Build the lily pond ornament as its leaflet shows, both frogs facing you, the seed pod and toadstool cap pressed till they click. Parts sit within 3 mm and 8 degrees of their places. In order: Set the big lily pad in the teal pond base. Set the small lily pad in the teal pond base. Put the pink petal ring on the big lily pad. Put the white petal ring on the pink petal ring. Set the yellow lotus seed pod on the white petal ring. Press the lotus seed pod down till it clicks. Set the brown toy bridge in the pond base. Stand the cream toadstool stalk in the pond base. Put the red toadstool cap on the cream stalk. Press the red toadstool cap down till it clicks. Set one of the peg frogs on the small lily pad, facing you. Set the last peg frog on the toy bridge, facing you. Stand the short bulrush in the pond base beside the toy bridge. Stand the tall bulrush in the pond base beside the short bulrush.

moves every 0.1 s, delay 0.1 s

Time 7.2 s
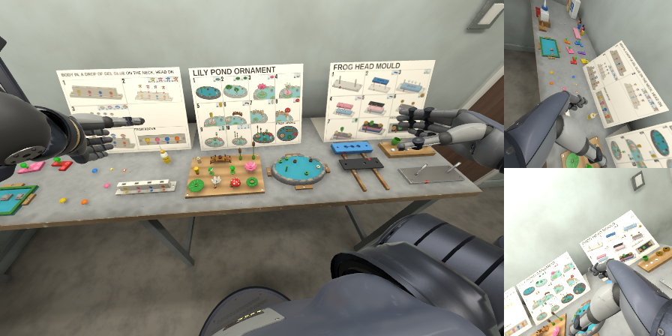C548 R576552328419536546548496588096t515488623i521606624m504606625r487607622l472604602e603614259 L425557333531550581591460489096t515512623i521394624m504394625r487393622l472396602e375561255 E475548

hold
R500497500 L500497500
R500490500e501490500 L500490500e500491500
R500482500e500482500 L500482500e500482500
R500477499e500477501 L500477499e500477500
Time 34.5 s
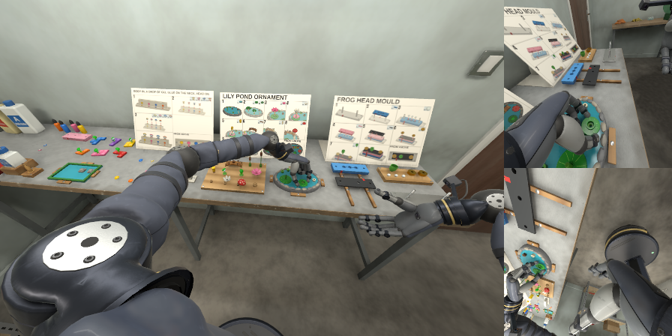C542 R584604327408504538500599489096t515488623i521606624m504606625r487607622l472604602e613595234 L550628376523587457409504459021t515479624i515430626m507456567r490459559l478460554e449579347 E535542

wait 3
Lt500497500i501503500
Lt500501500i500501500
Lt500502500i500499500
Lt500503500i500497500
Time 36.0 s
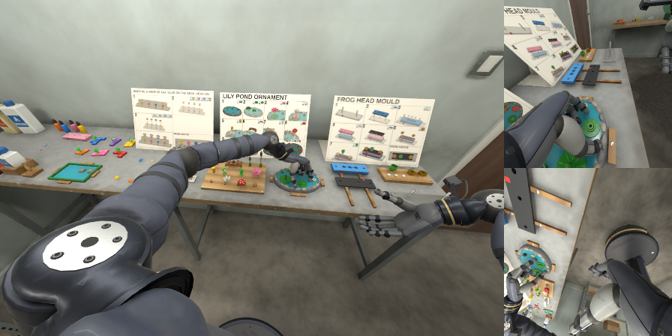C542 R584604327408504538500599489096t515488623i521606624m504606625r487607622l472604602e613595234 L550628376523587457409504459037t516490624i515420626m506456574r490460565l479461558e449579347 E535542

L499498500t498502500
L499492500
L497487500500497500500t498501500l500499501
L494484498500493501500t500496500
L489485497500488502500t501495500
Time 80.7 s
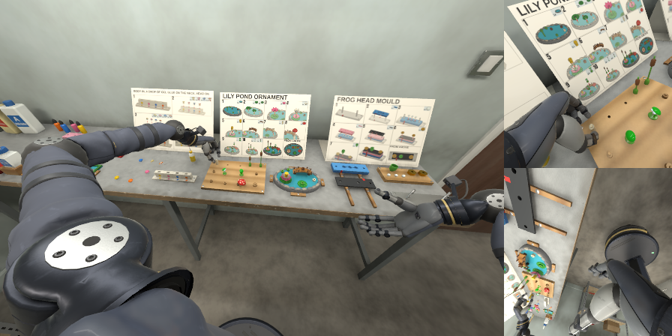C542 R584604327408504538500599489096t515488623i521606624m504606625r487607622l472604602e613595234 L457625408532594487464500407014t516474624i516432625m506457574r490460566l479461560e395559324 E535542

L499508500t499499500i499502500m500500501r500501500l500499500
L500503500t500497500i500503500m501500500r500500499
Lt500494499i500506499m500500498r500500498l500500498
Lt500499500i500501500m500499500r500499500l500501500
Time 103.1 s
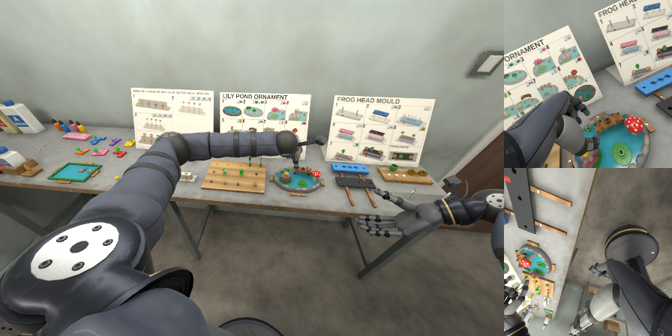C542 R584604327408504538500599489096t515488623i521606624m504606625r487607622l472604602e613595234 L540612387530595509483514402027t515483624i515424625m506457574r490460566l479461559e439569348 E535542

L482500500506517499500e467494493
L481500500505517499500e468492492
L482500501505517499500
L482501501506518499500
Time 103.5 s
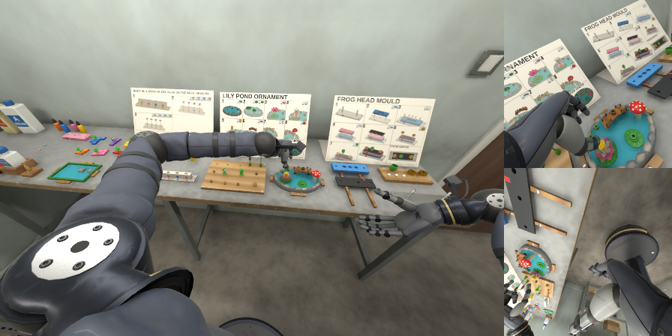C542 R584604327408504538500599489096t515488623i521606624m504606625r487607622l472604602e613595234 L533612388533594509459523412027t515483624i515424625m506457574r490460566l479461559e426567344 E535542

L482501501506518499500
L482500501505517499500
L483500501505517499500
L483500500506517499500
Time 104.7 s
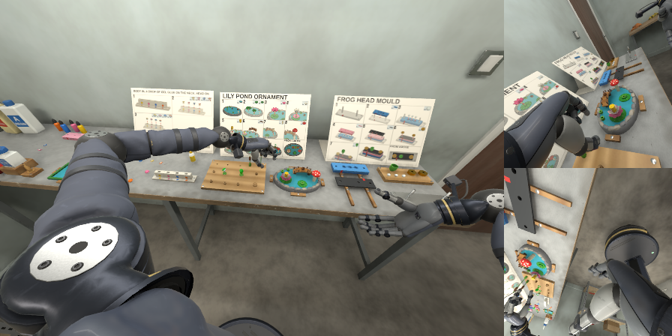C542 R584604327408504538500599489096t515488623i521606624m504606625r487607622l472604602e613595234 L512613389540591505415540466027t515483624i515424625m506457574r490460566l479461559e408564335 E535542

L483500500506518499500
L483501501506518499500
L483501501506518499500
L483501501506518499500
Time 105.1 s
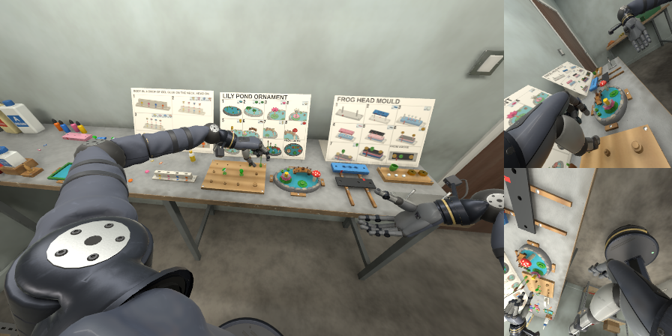C542 R584604327408504538500599489096t515488623i521606624m504606625r487607622l472604602e613595234 L506613389542591503410542490027t515483624i515424625m506457574r490460566l479461559e407566334 E535542

L483501501506518500500
L483502501506517500500
L484502501506517499500
L483503501505518500500
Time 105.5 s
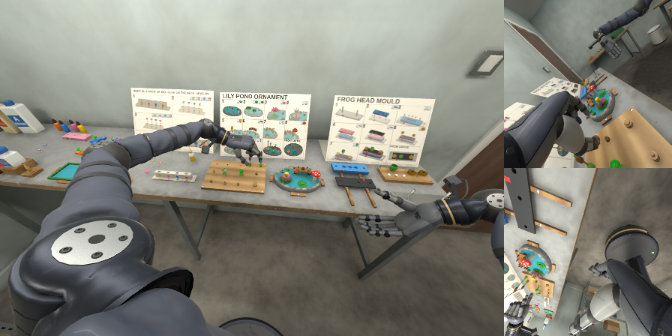C542 R584604327408504538500599489096t515488623i521606624m504606625r487607622l472604602e613595234 L497614389544590499412543521027t515483624i515424625m506457574r490460566l479461559e410569336 E535542

L483503501505517500500
L485504501506516500500e512499508
L485504501505515500500e512499507
L486507501504511500500
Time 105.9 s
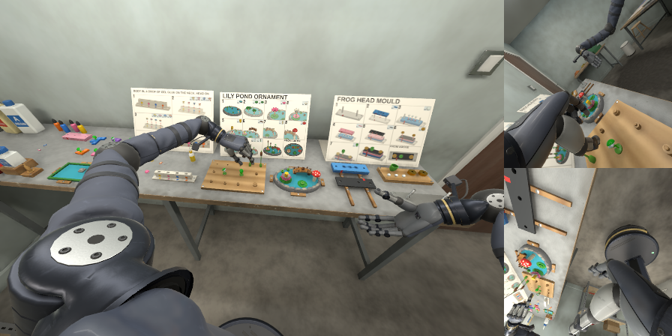C542 R584604327408504538500599489096t515488623i521606624m504606625r487607622l472604602e613595234 L490615389544590496421541546027t515483624i515424625m506457574r490460566l479461559e415570339 E535542

L487512500502506500500
L492512500
L497509500500501501500
L500506500
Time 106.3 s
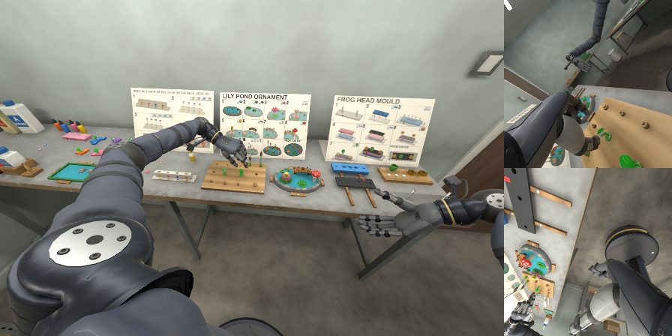C542 R584604327408504538500599489096t515488623i521606624m504606625r487607622l472604602e613595234 L486620390544590495425540553027t515483624i515424625m506457574r490460566l479461559e417572339 E535542

hold
L500500500500500500500
hold
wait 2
L500506500t500495500i500505500
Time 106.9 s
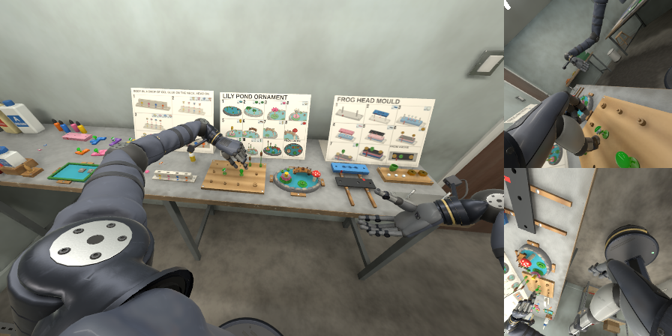C542 R584604327408504538500599489096t515488623i521606624m504606625r487607622l472604602e613595234 L486621390543590495425539554027t515483624i515424625m506457574r490460566l479461559e417572339 E535542

L499511500
L499514500t500495500i500505500
L500512501500501500500t500499500i500501500
L500507500t501490498i501511498m500500499r500500499
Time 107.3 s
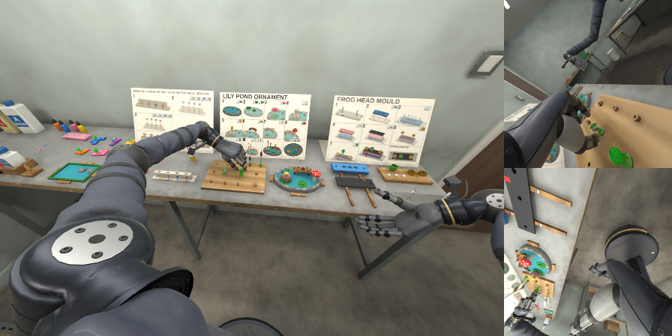C542 R584604327408504538500599489096t515488623i521606624m504606625r487607622l472604602e613595234 L486625390543590494425539554020t515478624i515429626m506457574r490460566l479461559e419574339 E535542

L500502500t500498500i500502500m500500501r500500501
Lt501490498i501510498m500500499r500500499l500500499
Lt499503501i499497501m500500501r500500501l500500501
Lt499500501i499501501
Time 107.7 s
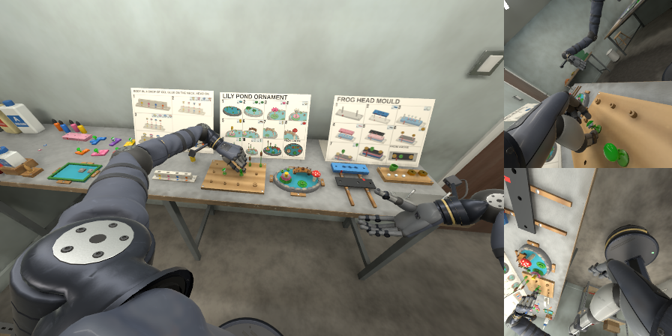C542 R584604327408504538500599489096t515488623i521606624m504606625r487607622l472604602e613595234 L486626390543590494426539554009t516470623i516436624m506457574r490460566l479461559e419575340 E535542

Lt499499501i499501501l500500501
Lt500496500i500505500
Lt500495500i500507500
Lt500495500i501506500
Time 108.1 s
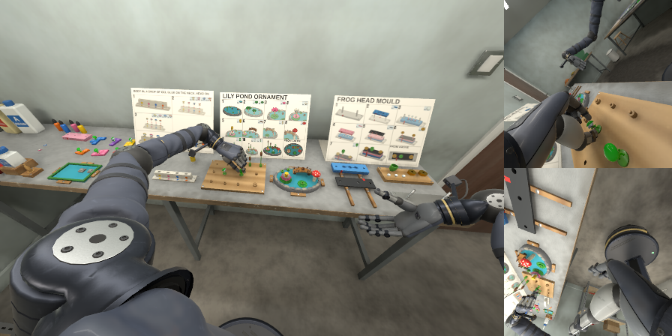C542 R584604327408504538500599489096t515488623i521606624m504606625r487607622l472604602e613595234 L486626390543590494426539554007t515470624i515438626m506457574r490460567l478461560e419574340 E535542

Lt500496500i501506500
Lt500495500i500502500
Lt500497499i500505498m500500499r500500499l501500499
L500499500t500497499i501507498m500500497r500500497l501500497
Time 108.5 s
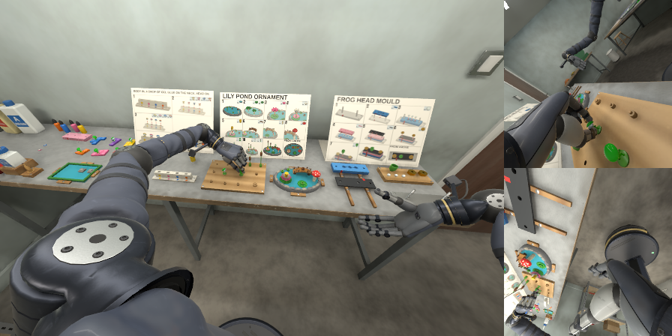C542 R584604327408504538500599489096t515488623i521606624m504606625r487607622l472604602e613595234 L486626390543590494426539554002t515466625i516441626m506457574r490460567l478461560e419574340 E535542

L500493500t500495499i501509498
L501486499500499500500t500494498i501507498m500500497r500500497l500500497
L504484497500494500500m500500497r500500497
L507485494500489499500
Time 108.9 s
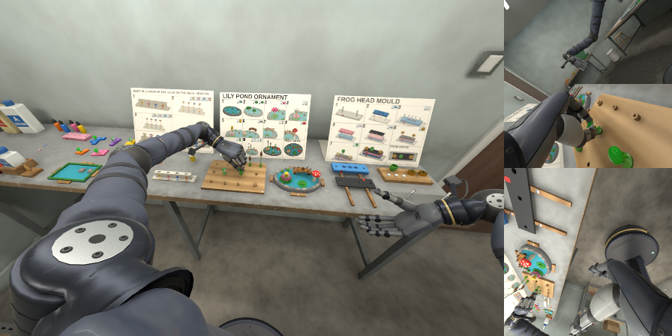C542 R584604327408504538500599489096t515488623i521606624m504606625r487607622l472604602e613595234 L486623389543590495425539553002t515467625i516443626m506457571r490460563l479461557e416573338 E535542

L511488491500485499500
L514490489501483499500
L516493489501482499500t502494499i501505499m500500499r500499499l500499499
L517494489500481499500
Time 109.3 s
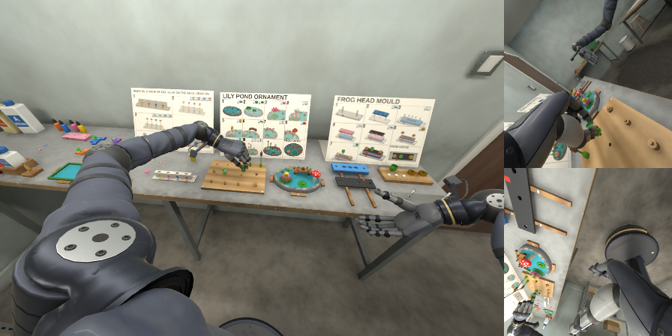C542 R584604327408504538500599489096t515488623i521606624m504606625r487607622l472604602e613595234 L491618386544590505415539535002t515467624i516443626m506457569r490460561l479461556e405568332 E535542

L518496490500481499500
L519497491500481499500
L519498491500481499500
L518498491501482499500
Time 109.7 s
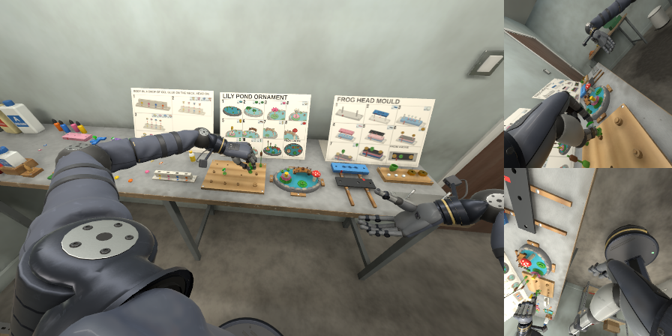C542 R584604327408504538500599489096t515488623i521606624m504606625r487607622l472604602e613595234 L499616383541589517409540509002t516466625i516443626m506456569r490459561l478460555e400565328 E535542

L515497493501485499500
L512498495501488499500e502491503
L510499496500490500500
L510499496500491500500
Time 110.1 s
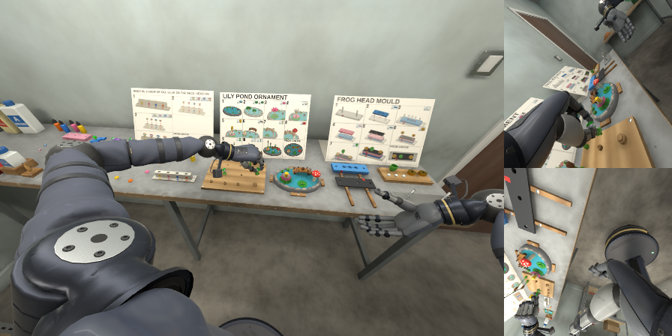C542 R584604327408504538500599489096t515488623i521606624m504606625r487607622l472604602e613595234 L505616380537589527409541491002t516466625i516443626m506456569r490459561l478460555e399561329 E535542

L509500496500492500500
L508499497500493499500
L508499497500493499500
L508500497500493500500
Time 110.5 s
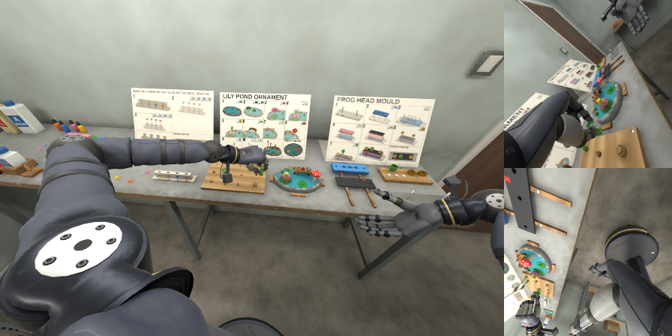C542 R584605327408504538500599489096t515488623i521606624m504606625r487607622l472604602e613595234 L509615379535589531411542481002t516466625i516443626m506456569r490459561l478460555e401561330 E535542

L507500498500493500500
L510500497500490500500
L516499496501485500500
L520498495501481499500
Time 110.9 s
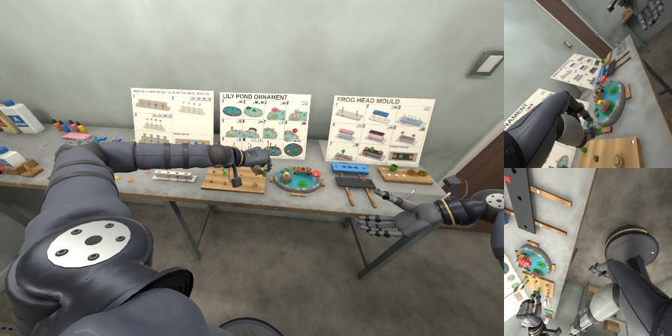C542 R584604327408504538500599489096t515488623i521606624m504606625r487607622l472604602e613595234 L513616378530589535414541469002t516466625i516443626m506456569r490459561l478460555e404567331 E535542

L521498495501480499500
L521499495501481499500
L522499495501481499500
L521500496500481499500
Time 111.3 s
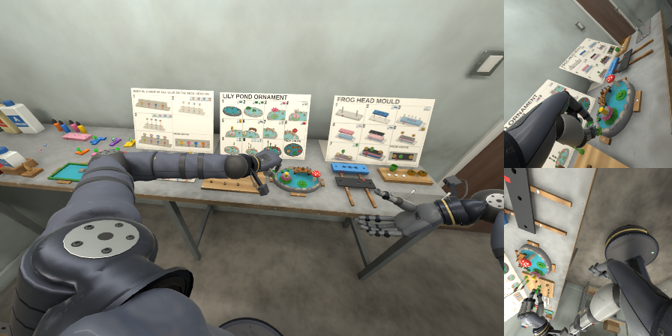C542 R584604327408504538500599489096t515488623i521606624m504606625r487607622l472604602e613595234 L522615376520588543427543446002t516466625i516443626m506456569r490459561l478460555e415578336 E535542

L522500496500481500500
L522500496500481500500
L522500497501481500500
L521500498501481500500
